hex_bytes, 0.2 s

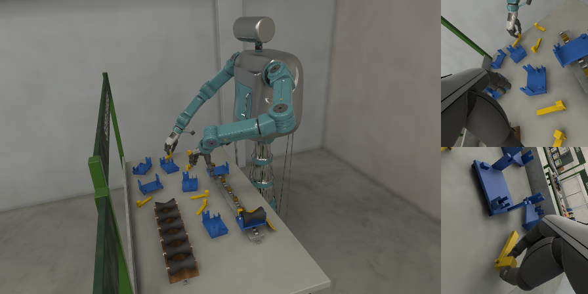R -355 812 1727, -25 95 19, -59 1 -81, 5, tips 15 32 124, 16 60 125, 6 44 70. L -114 657 1205, 0 100 0, 64 0 -77, 96, tips 15 22 118, 21 -115 119, 5 -115 120. Base. Camera 849, -2 42 91, 100 5 0

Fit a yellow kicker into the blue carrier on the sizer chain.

7E681B6127B0818729FFF8008008008008008008008017F2800800800800800800000800800800800800800800800800800800800
